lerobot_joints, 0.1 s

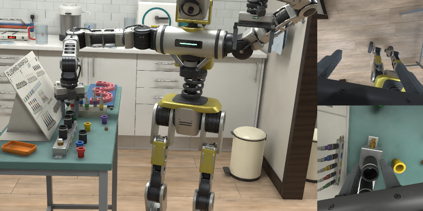R joints 78 76 -90 101 -95 79 164, 403 -406 65, 0 0 -100, -65 76 0, 40. L joints -13 130 43 106 135 -99 40, 338 272 389, 0 0 -100, 0 -100 0, 110. Torso joints 473. Base. Camera 1832 334 626, -92 -24 -30, -27 96 5
{"right_j1.pos": 78.0, "right_j2.pos": 76.3, "right_j3.pos": -89.7, "right_j4.pos": 100.6, "right_j5.pos": -94.9, "right_j6.pos": 79.3, "right_j7.pos": 163.9, "right_grip.pos": 36, "left_j1.pos": -13.3, "left_j2.pos": 130.1, "left_j3.pos": 42.8, "left_j4.pos": 105.8, "left_j5.pos": 134.7, "left_j6.pos": -98.8, "left_j7.pos": 39.6, "left_grip.pos": 100, "t1.pos": 472.9, "forward.pos": 0.0, "left.pos": 0.0, "turn_left.pos": 0.0}

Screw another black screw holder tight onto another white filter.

{"right_j1.pos": 78.6, "right_j2.pos": 76.5, "right_j3.pos": -89.3, "right_j4.pos": 100.9, "right_j5.pos": -94.6, "right_j6.pos": 80.2, "right_j7.pos": 163.9, "right_grip.pos": 36, "left_j1.pos": -13.2, "left_j2.pos": 130.1, "left_j3.pos": 42.8, "left_j4.pos": 105.8, "left_j5.pos": 134.7, "left_j6.pos": -98.8, "left_j7.pos": 39.6, "left_grip.pos": 100, "t1.pos": 473.0, "forward.pos": -0.1, "left.pos": 0.0, "turn_left.pos": 0.0}
